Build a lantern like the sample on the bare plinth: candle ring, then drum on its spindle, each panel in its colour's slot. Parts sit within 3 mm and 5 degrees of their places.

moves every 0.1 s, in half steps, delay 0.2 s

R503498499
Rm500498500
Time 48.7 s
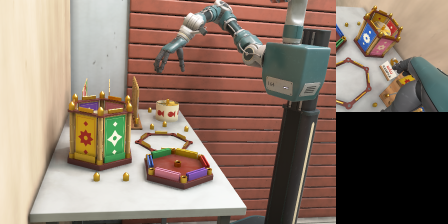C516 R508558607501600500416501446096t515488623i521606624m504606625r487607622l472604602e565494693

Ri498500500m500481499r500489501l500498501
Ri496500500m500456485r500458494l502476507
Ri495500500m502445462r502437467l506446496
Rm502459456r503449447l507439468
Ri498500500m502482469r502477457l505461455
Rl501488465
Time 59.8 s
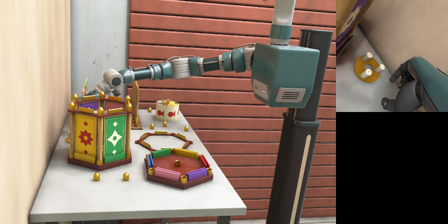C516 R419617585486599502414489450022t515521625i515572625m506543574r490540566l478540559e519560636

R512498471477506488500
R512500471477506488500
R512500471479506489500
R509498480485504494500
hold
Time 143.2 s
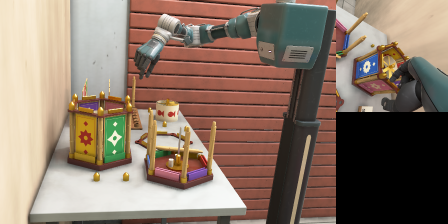C516 R481559573475596510458498409022t515521624i515572625m507543574r490540566l478539559e535523665

R482494610501522498500
R484500610500522500500
R486510611502522501500
R485516609502522501500
R483520608501522498500
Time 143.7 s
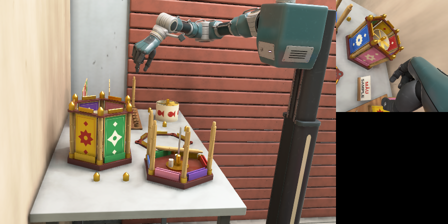C516 R475559605478596515440498420022t515521624i515572625m507543574r490540566l478539559e550518680

R483522608501522498500
R483524608500522500500
R483524608502522501500
R483524608500520500500
R484526606500520500500
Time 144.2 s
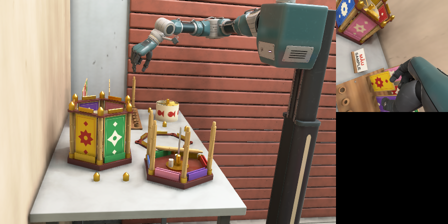C516 R471564630481597518427499432022t515521624i515572625m507543574r490540566l478539559e562513688

R483526608502520501500
R483528608502520501500
R484526606500520500500
R484528606500518500500
R484526606502518501500e502498501
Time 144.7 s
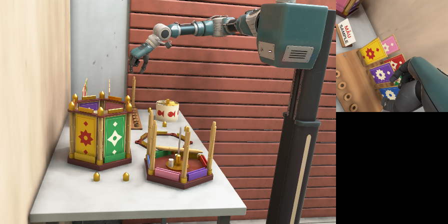C516 R465572661486597521415499447022t515521624i515572625m507543574r490540566l478539559e568511690

R483528608502516501500e494502498
R482526605500516500500e487508495
R485528591500514500500
R488524575502512501500
R495514543
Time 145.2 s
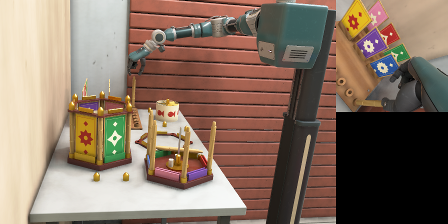C516 R460579685489597523409500458022t515521624i515572625m507543574r490540566l478539559e567512690

hold
hold
hold
R503512499t500503500i500498500
R503526499t500505500i500496500
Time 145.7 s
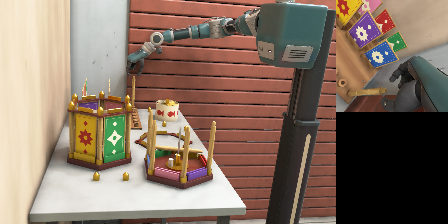C516 R459581691490597524408500461022t515521624i515572625m507543574r490540566l478539559e566513689

R503536497
R504532495t500504500i500496500
R504526495t500504500i500496500
R503516497t500504500i500496500
R503508499t500504500i500496500
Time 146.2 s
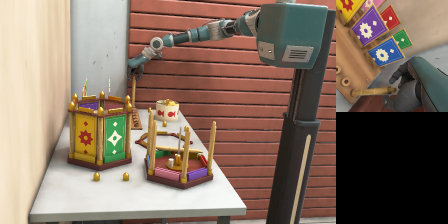C516 R460590691490597524408500461012t515528624i516566625m507543574r490540566l478539559e565516688

Rt500504500i500496500
Rt500504500i500496500
Rt500499500i500495500
R502496496t500499500i500495500
R502494496i501495500
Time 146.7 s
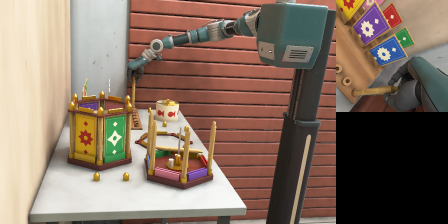C516 R460590691490597524408500461006t515531624i516560626m507543574r490540566l478539559e564517688

R503488497t500505499i500497499
R503480497t501512497i501492497m500500498r500500498l501501498
R504464495t501519494i502487494m500500497r500500497
R506448492i503485494m500500497l501500497
R512436472500496500500t502517495i503484494m500500497r500500497l500500497
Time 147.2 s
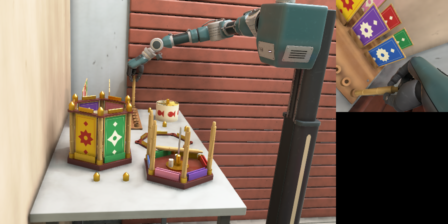C516 R460585691489597524408500461003t515533624i516558625m507544572r490540564l479540558e565515689

R520434448500490500500m500500497r500500497
R528444423500488500500m500500497r500500497l500500498
R533456405500486500500m500500497r500500497l501501498
R538468394500484500500
R538474390500484500500m500500497r500501497l500501498
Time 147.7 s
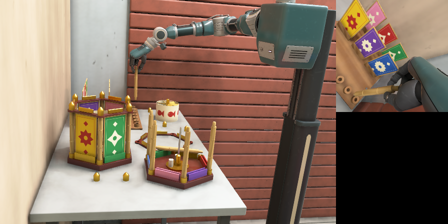C516 R465572674487596523412499453003t515533624i516558625m507544568r490540559l479540554e571509692

R539482391500484500500
R540486389498482499500m500500497l500501498
R542490390498482499500r499501499
R542492390499482497500
R542496390501482498500m500501499r499501499l500501499
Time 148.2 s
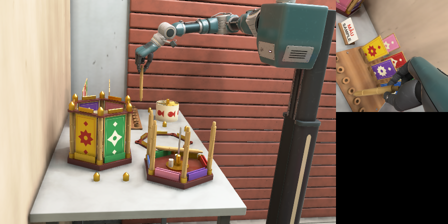C516 R474568650484596521419499441003t515533624i516558625m507544564r490541557l479541551e573508692

R542498390500480500500
R541498392500480500500e475508492
R541496392498480499500e469514487
R539496391500480500500e463518484
R542500390500480500500e459530478
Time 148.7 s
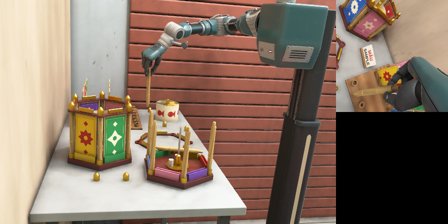C516 R485567619481597518432500427003t515533624i516558625m507545563r490542556l478542551e567511690

R540496389500480500500e453532474
R542500390498482499500
R541498392498482499500
R541500392500480500500
R541502392500480500500
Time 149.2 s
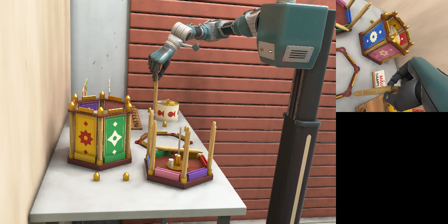C516 R495567595478597514443499418003t515533624i516558625m507545563r490542556l478542551e554520682

R540504389500482500500
R542506390500484500500e437536432
R541508392500482500500
R541512393500484500500t503516495r500501500
R539518393500484500500
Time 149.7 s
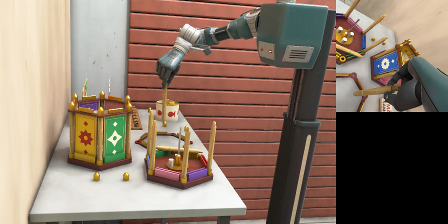C516 R506568564476597510459500409003t515533624i516558625m507545563r490542556l478542551e538530665

R539528397500486500500
R535538406500486500500
R527544431499490502500
R518544458499492502500
R510530482
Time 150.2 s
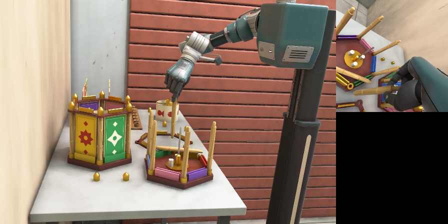C516 R514577542475596508469500405003t516533624i516558625m507545563r490543556l478542551e529540644

R504512495498498499500
hold
hold
hold
R502502501498500504500
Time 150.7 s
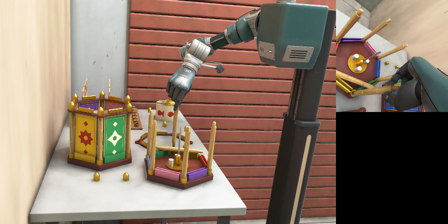C516 R514580541475597507471499404003t516533624i516558625m507545563r490543556l478542551e530543643

R502506501496500505500
R502510501
R503510499
R501512498
R501510498
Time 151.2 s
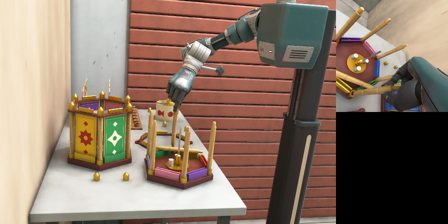C516 R514581542473596505471497405003t516533624i516558625m507545563r490543556l478542551e531544645

R503510499e500498504
R503510499
R503510499
R503510499
R503510499
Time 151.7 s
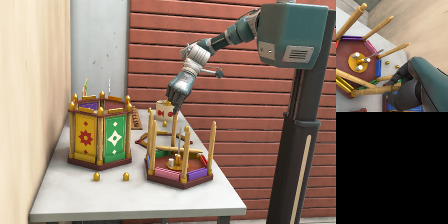C516 R514585542473596505471497404003t516533624i516558625m507545563r490543556l478542551e532544645

R503510499
hold
hold
hold
Rt502508498i501492497
R501498498t500499500i500499500
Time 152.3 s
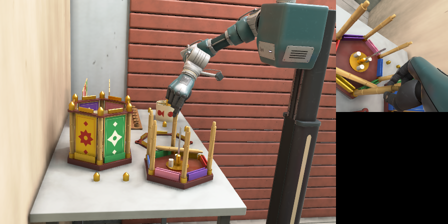C516 R514586542473596505471497404004t516533624i516559625m507545563r490543556l478542551e532545645

Ri500501500
R502498496t500499500i500502500
R503496497t500499500i500502500
R503494497t500498500i500502500
R503480499t500492500i499508500m500500502r500500503l500498503
R503466499t500494500m500499507r500499504l500499503
R501456498m499500505r500498507l501498506
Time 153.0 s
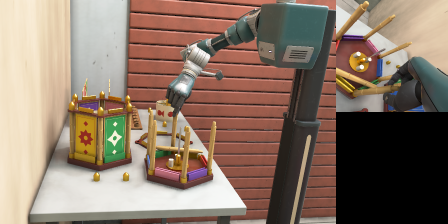C516 R514585541473596505470497405008t515530624i516562626m507545563r490543556l478542551e532545645

R503458497m499500506l500499504
R503472497m500500502r500501503l500500503
Rm500500502r500500502l500500502
Rm500500502r500500502
Rr500499502
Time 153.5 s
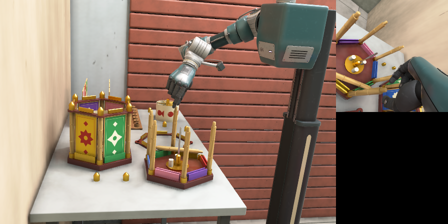C516 R514577541473596505471497404017t515525624i515569626m506544571r490541564l478540558e530542644

Rm500500502l501500501
Rm500500502
Rl500499501
R503500499l500499501
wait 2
Rt500499500i500502500m500500501
Rt499491502i501511502m499500512
Rt499478502i503523502m498514535
Rt500472500i504526500m499536547
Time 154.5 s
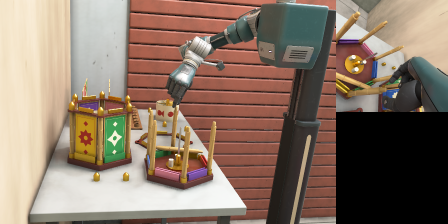C516 R514577542473596505471497404025t515519626i516577627m506543581r490540566l479539560e530542644

Rt501473497i504524497m499558537
Ri506514496m502543516
Rm502526502
Rt500497499m501512499
hold
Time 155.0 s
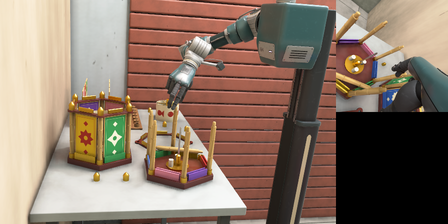C516 R514577542473596505471497404096t515489623i523602626m506601626r490540566l479539560e530542644

hold
Rm500501500
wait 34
R490476504498498499500t500507501i500500499m500497500
R474454515495494496500t500513501i500495500m500491500
R455458531492492494500t500515501i500492499m500488500
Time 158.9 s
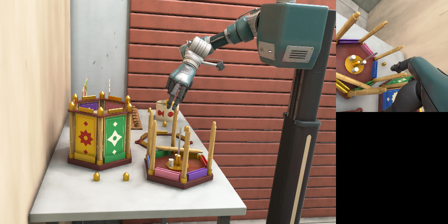C516 R513575542474596504471496404096t515490623i524600626m506606625r490540566l479539560e529541645

R442484545490492492500t499513500m500488500
R438518554489490491500t499513500i500497498m500488500
R444546555487488490500t500514500i500495499m500488500
R462572538487488490500t500514500i500489500m500488500
R479586515487488490500t500510500i500488500m500488500e522516516
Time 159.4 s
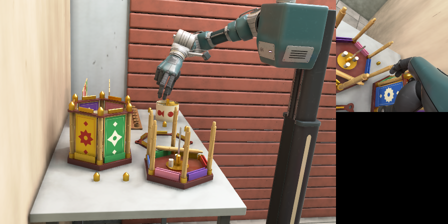C516 R500575553481598494479490403062t515512624i523591625m506587625r490540566l479539560e534534658

R497594481487486490500t500502500i500488500m500488500
R510594454485486489500t500501500i500489500m500495500
R522590433485486489500t500502500i500495500m500496500
R525582426487488490500t500499500i501500500m500499500
R524570428490490494500t500504499i500499499m500496499l500500499
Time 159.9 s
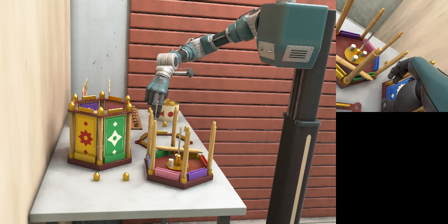C516 R499597547492598480489479403038t515520624i523573625m506573625r490540566l479539560e536543654

R521558439492492494500t500501500i500498500m500499500l501500500
R515534465t500505499i500497499m500498499
Rt501511498i500495499m500496499r500500497l500501498
R503498499499500502500t500499500i500499500m500501500r500500501l500501500
R503498499t500496501i500501501r500500501l500500501
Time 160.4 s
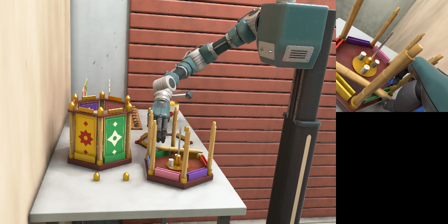C516 R503609535498597474493474404029t515526623i524570624m506569624r490540565l479539559e536551643

Rl500500501
R502502496
R503510499
R503518499
R503522497
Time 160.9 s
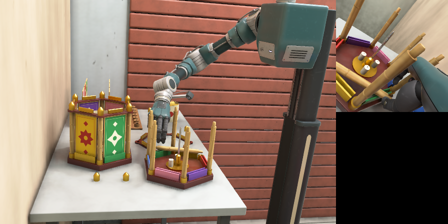C516 R503610535498596474493473404034t515522624i524571625m506571625r490540566l478540559e536552643

R502522496
R502524496501500498500
R501522498
R503514497
hold
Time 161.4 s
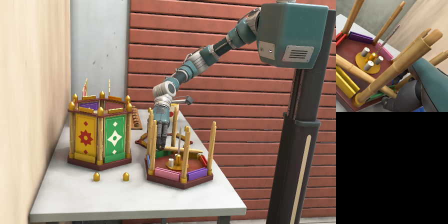C516 R503616534499597474493474404034t515522624i524571625m506572625r490540566l478540559e538554641

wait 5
R501498498
hold
R503498499
hold
Rt500504500i500497500m500498500
R503498499t500506500i500495500m500496500
Ri500495500
